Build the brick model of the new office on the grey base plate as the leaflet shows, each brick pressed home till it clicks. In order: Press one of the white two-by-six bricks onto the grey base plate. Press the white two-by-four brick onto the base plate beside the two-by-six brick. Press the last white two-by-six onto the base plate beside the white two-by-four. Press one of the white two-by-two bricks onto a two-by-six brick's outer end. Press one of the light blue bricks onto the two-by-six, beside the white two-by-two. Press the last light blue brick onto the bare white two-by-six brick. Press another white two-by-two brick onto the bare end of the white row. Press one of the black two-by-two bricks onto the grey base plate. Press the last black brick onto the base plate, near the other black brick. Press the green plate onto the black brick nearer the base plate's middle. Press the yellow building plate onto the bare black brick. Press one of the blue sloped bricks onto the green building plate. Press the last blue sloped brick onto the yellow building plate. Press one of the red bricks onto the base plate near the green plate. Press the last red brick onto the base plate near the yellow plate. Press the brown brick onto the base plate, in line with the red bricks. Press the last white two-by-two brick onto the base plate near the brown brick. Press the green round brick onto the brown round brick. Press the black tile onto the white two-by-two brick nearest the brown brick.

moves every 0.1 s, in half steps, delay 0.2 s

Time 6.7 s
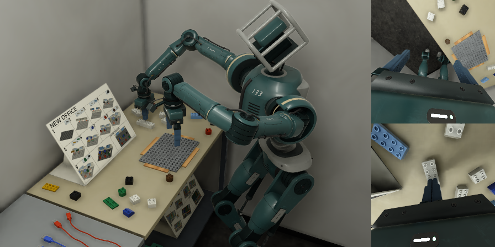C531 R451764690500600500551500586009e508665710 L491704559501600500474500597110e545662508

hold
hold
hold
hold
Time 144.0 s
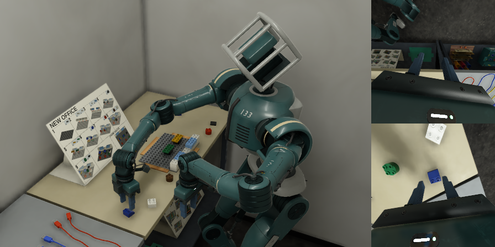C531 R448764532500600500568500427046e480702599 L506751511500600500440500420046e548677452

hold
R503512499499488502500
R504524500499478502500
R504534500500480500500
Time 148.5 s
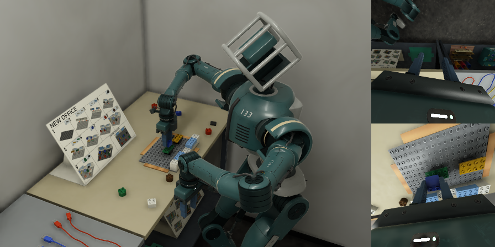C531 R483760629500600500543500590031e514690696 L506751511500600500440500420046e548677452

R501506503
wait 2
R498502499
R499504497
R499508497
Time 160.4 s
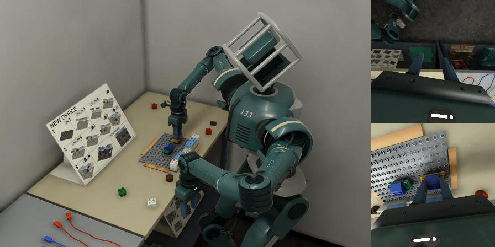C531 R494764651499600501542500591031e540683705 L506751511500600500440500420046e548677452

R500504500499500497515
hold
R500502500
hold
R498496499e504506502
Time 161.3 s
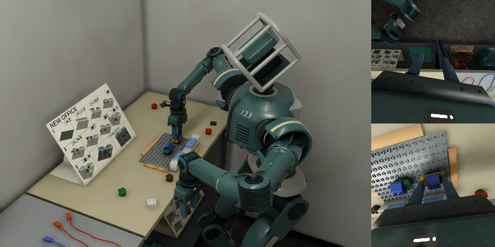C531 R493761652500600500543500590046e543684705 L506751511500600500440500420046e548677452

R465474592500534500500e537500501
R462482597502538501500e526504500
R463490595502538501500e515502500
R463494595500538500500e500504500
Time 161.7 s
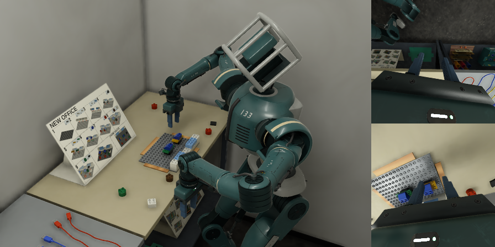C531 R487754669500600500561500579046e551683705 L506751511500600500440500420046e548677452

R462496597500538500500
R461498596502538501500
R463502595503536499500
R461504596502538501500
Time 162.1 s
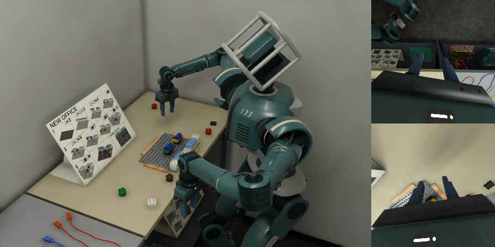C531 R479752690500600499582501558046e550683705 L506751511500600500440500420046e548676452

R462508597502538501500e466510498
R463512595502538501500e458514497
R461516594502538501500
R461520596502538501500
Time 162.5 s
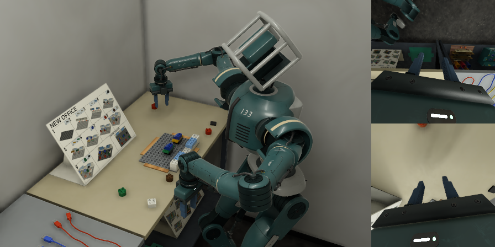C531 R470753711500600499595500532046e542685705 L506751511500600500440500420046e548677452

R466530590502534501500
R470538581502532501500
R477538558504522500500
R487534529504510500500
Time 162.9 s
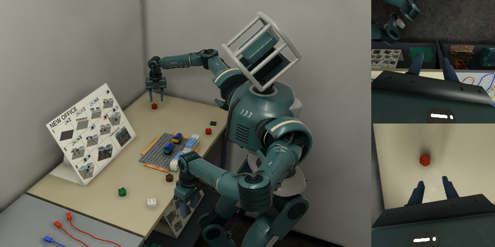C531 R462759732500600499600500504046e526687702 L506751511500600500440500420046e548677452

R494522513
R498508504
hold
hold
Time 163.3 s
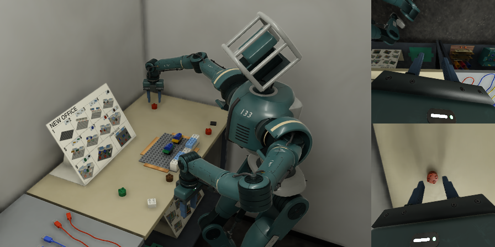C531 R460765738500600500600500497046e521689699 L506751511500600500440500420046e548677452

R500518500
R501536498
R501536498
R500528500
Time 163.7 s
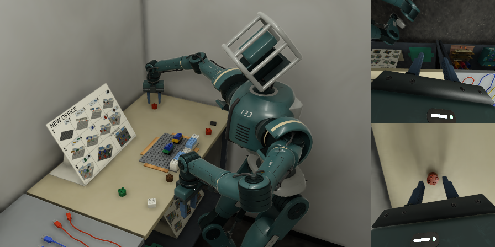C531 R460769738500600501600500497046e519690699 L506751511500600500440500420046e548677452

hold
R500504500
hold
R500500500499500502460
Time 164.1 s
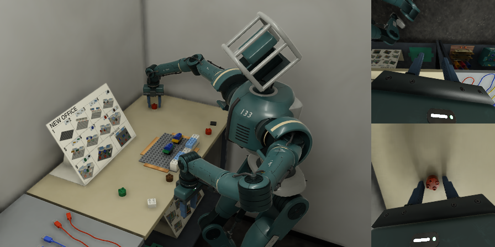C531 R460772738500600501600500497046e518691698 L506751511500600500440500420046e548677452

R500500500499500502460
R500500500500500500460
R500500500500500500466
hold
hold
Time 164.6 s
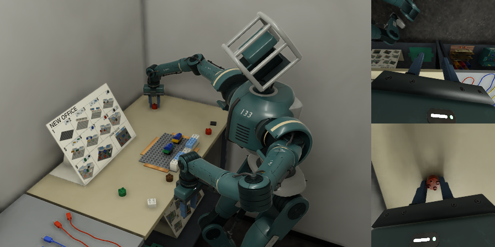C531 R460772738500600500600500497031e518691698 L506751511500600500440500420046e548677452

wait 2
R499482491
R501464478
R504460450498498499500
R507466423498496499500
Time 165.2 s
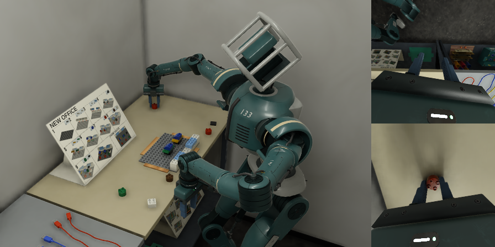C531 R460770736499600500600501497031e522689700 L506751511500600500440500420046e548677452

R508472405500494500500
R508480401498494499500
R509486399498492499500e528498510
R509490397498492499500e521502507
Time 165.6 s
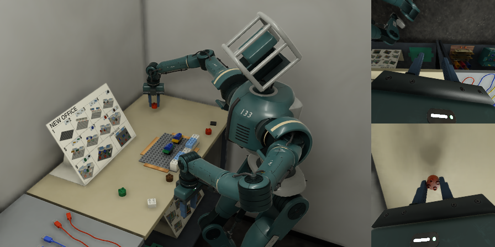C531 R461762719499600501600501500031e532686703 L506751511500600500440500420046e548677452

R510494396498494499500e512502503
R509496397498494499500
R509498397498494499500
R508498397498494499500
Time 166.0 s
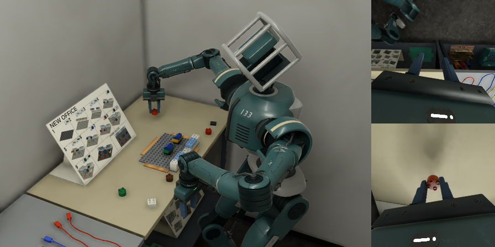C531 R463760697500600500600500505031e535686704 L506751511500600500440500420046e548677452

R508500395500492500500
R509502397500492500500
R509504397498494499500
R509506399498494499500
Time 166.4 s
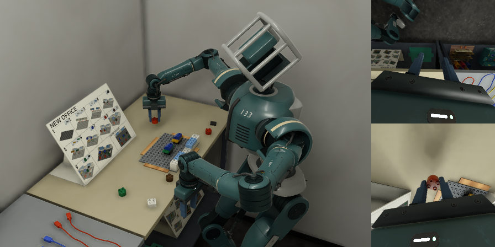C531 R465760674500600501599500511031e531686703 L506751511500600500440500420046e548677452

R510510396498494499500
R509514397500494500500
R509518408499494502500
R507522423497494501500
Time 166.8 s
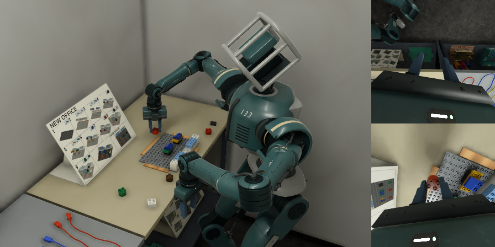C531 R468761651500600500599499515031e520689699 L506751511500600500440500420046e548677452

R505528448
R501528477e477504488
R501518494e490498493
hold
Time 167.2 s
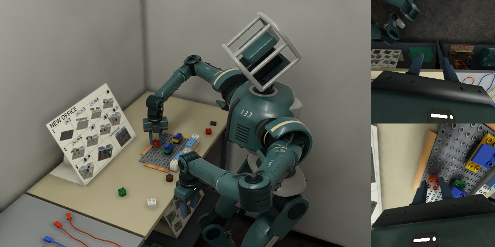C531 R469767637500600500598500518031e511691695 L506751511500600500440500420046e548677452

hold
R500500500
hold
R502502501
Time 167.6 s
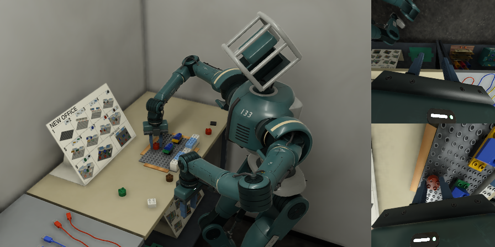C531 R469768636500600500598500518031e511691695 L506751511500600500440500420046e548677452

R502504501
R500506500
R500506500
R500504500
hold
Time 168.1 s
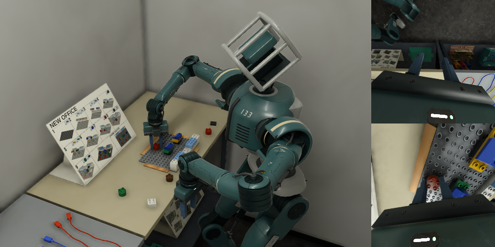C531 R469769637500600500598500518031e511691694 L506751511500600500440500420046e548677452

hold
R500506500
R500510500
R500512500
R500516500
R500516500
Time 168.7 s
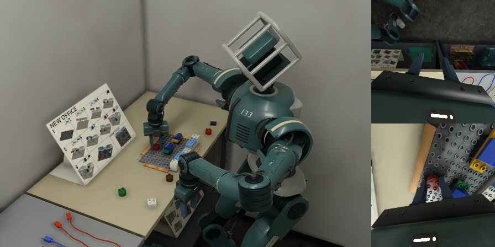C531 R469770637500600500598500518031e511691694 L506751511500600500440500420046e548677452

R500516500
R502518501500500500500
hold
hold
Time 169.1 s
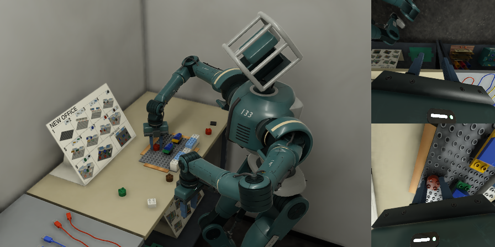C531 R469770637500600500598500518031e510692694 L506751511500600500440500420046e548677452

R502510501
R502504501501500498515
hold
hold
hold
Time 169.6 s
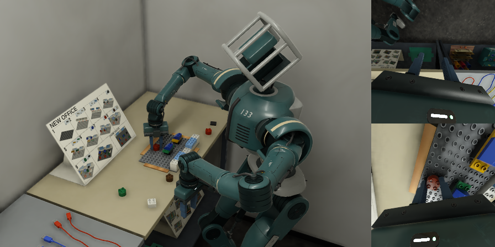C531 R469770637500600500598500518037e510692694 L506751511500600500440500420046e548677452

R500494500
R499472502
R501448509
R509430525
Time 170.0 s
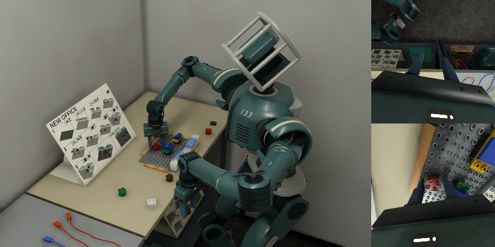C531 R469770637500600500598500518046e511691695 L506751511500600500440500420046e548677452

R514424543
R518438558
R520460565
R517478555
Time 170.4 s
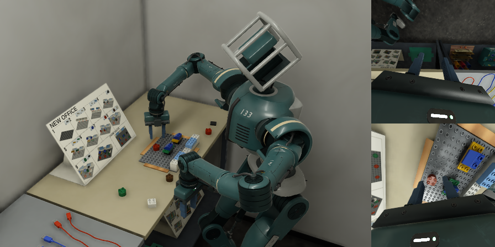C531 R472754644500600500598500518046e522687700 L506751511500600500440500420046e548677452

R513490540
R505498519
R501500507
hold
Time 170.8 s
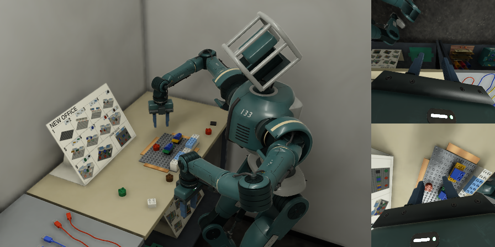C531 R475750654500600500598500518046e531686703 L506751511500600500440500420046e548677452

hold
hold
B500503496
B500509490
B500516483
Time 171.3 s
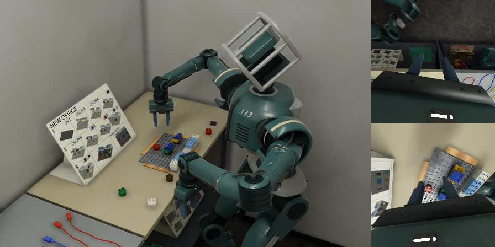C531 R475750655500600500598500518046e532686703 L506751511500600500440500420046e548677451

B500521477
B501526472
B501530467
B501532464
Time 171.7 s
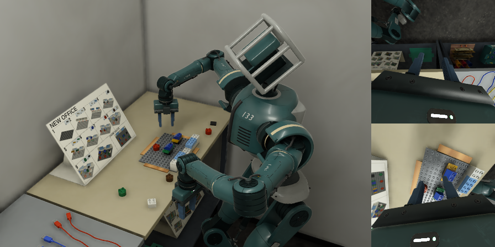C531 R483750653500600500599500511046e543686697 L504751508500600500435500424046e542677445

B501534462
B501535462
B501533464
B501531466
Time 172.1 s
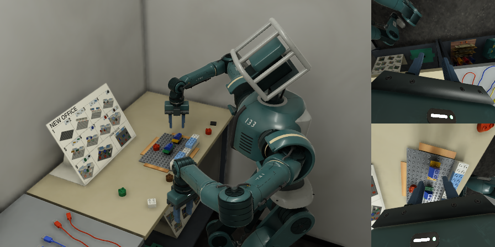C531 R497750649500600500600500500046e561686686 L500751502500600500427500432046e531677436

B500528469
B500524473
B500519479
B500513485
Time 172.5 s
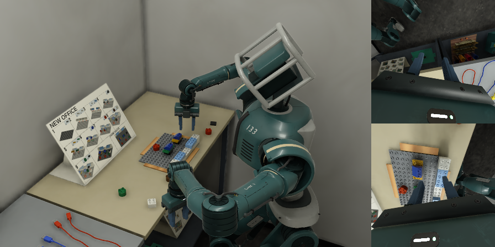C531 R507750645500600500600500490046e575686676 L497751498500600500420500440046e521677430

B500506492
hold
hold
hold
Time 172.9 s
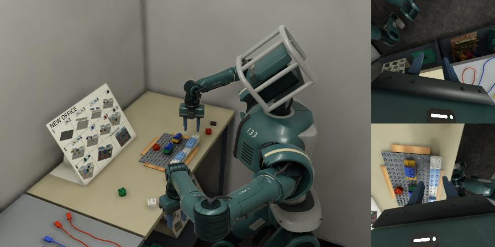C531 R511750643500600500599500487046e579686672 L496751497500600500419500442046e518677428

hold
R516500522
R534504547
R548508566
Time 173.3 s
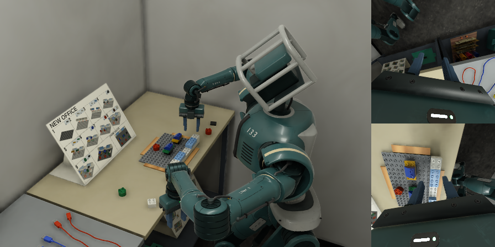C531 R512750645500600500599500487046e581685672 L496751497500600500419500442046e518677428

R556512577
R557516579
R557524579e560494482
R551538570
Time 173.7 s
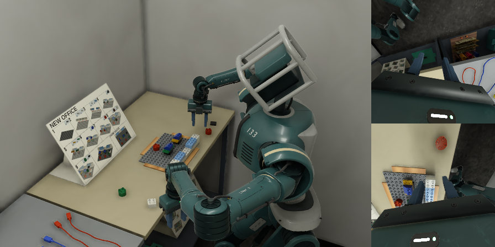C531 R523753661500600500599500487046e596682669 L496751497500600500419500442046e518677428

R543546558
R527544538
R511536516
R503520503
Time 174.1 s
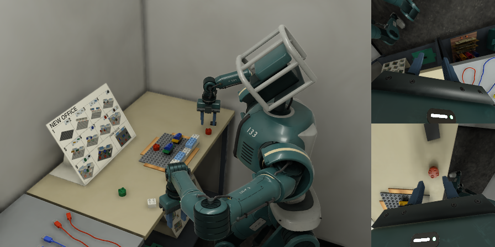C531 R532762674500600500599500487046e602681667 L496751497500600500419500442046e518677428

hold
R500500500
hold
R500504500
R501518498
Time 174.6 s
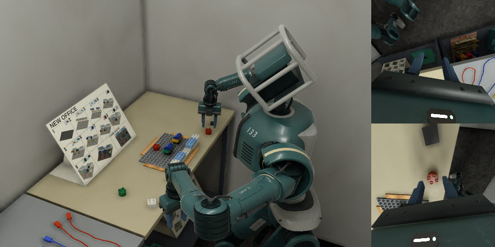C531 R532764674500600500599500487046e602681667 L496751497500600500419500442046e518677428

R499532497
R499534497
R501528498
R500514500
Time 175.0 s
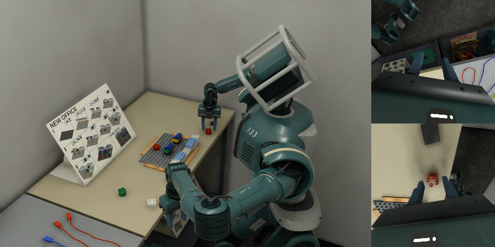C531 R532770674500600500599500487046e599682668 L496751497500600500419500442046e518677428

hold
R500500500
R500500500501500498460
R500500500501500498460e504508500
R500500500500498500460e507506499
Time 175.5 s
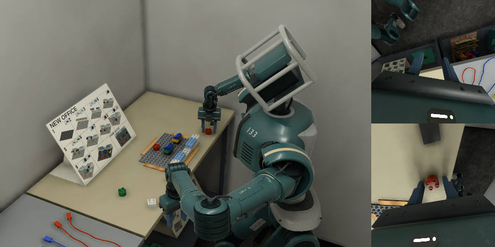C531 R532772674500600500599500487046e598682669 L496751497500600500419500442046e518677428

R500500500500500500466
R500500500500500500500
hold
hold
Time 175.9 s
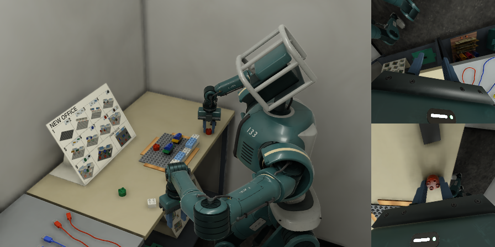C531 R532772674500600500599500487031e599683669 L496751497500600500419500442046e518677428

hold
R496472498500504500500
R488444497500506500500
R467430490500512500500
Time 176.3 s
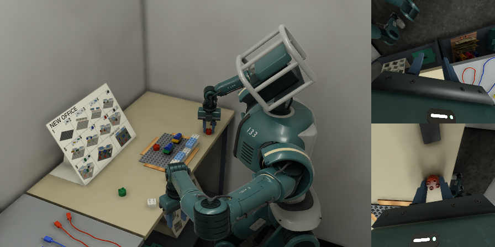C531 R532770674500600500599500486030e599682668 L496751497500600500419500442046e518677428

R444430483500518500500
R423442477500522500500
R411456475500524500500
R405472472500526500500
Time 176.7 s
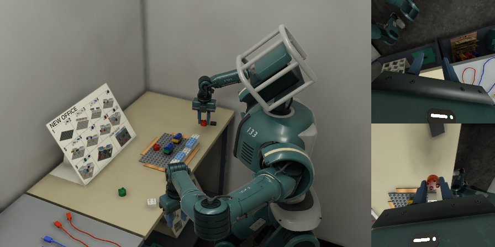C531 R521755670500600500597500474030e594683670 L496751497500600500419500442046e518677428

R403486471499526502500
R403500471499526502500
R405510472502526501500
R409524474502524501500
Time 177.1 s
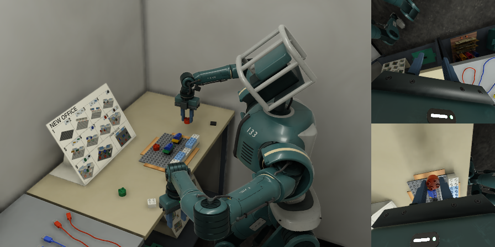C531 R500751664500600499590499456030e573686673 L496751497500600500419500442046e518677428

R413538474501522503500
R434554480501518503500
R457562488500514500500e449512487
R480554496
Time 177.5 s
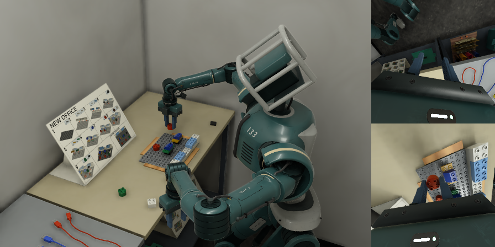C531 R482759659500600500581500441030e555691670 L496751497500600500419500442046e518677428

R494540499501502503500
R502524501
hold
hold
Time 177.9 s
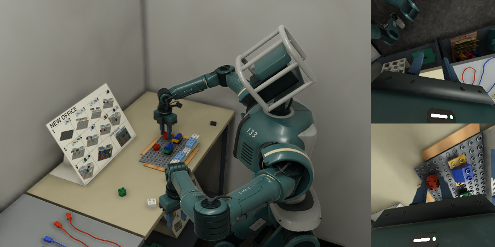C531 R479768658500600500579500438030e550692669 L496751497500600500419500442046e518677428

R501502498
R499504497
R499506497
R498508499
R500506500
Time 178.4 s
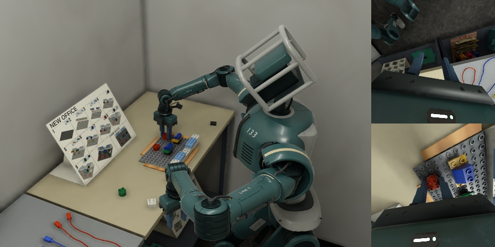C531 R479769658500600500579500438030e550692669 L496751497500600500419500442046e518677428

hold
hold
R502502501
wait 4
R502504501
R502506501
R502510501
R502514501
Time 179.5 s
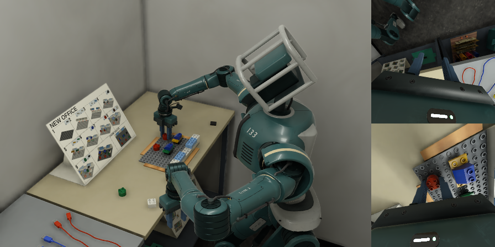C531 R479769658499600500579501438030e550693669 L496751497500600500419500442046e518677428

R502518501499498497500
R502516501
R502518501
R502520501
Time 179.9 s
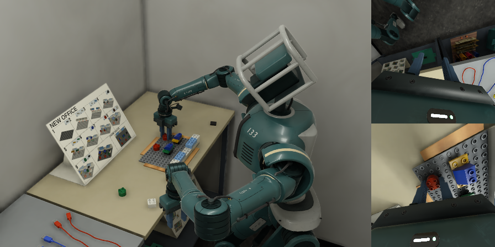C531 R479770658500600500579500439031e549693668 L496751497500600500419500442046e518677428

R502518501500500500500
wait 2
R502512501
R502504501500500500515
hold
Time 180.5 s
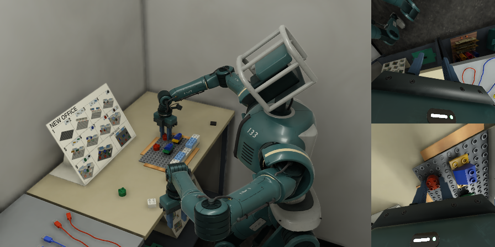C531 R479770658500600500579500439030e550693668 L496751497500600500419500442046e518677428

hold
hold
R500494500
R500470500
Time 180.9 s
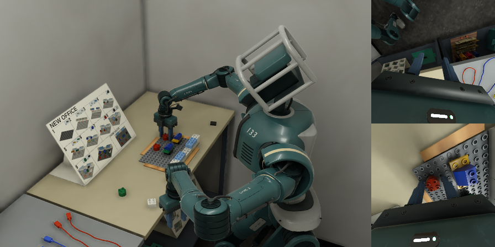C531 R479771658500600500579500439045e550693669 L496751497500600500419500442046e518677428

R499446497
R500440489500498500500
R502446475501496498500
R506456441501492498500
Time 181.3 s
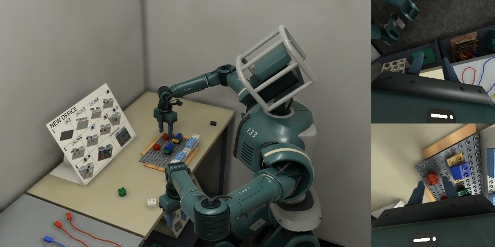C531 R479761657500600500580500439045e552691669 L496751497500600500419500442046e518677428

R507466409498488499500
R508476395498484499500
R511486394500484500500
R510492391500484500500e461500485
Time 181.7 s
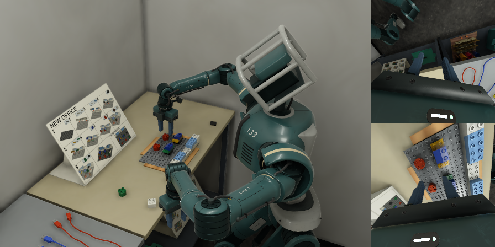C531 R481753640500600500585500447045e549690669 L496751497500600500419500442046e518677428

R510498391498484499500e452500479
R511502389498482499500e446504474
R511508389498482499500e443506471
R509514393500484500500
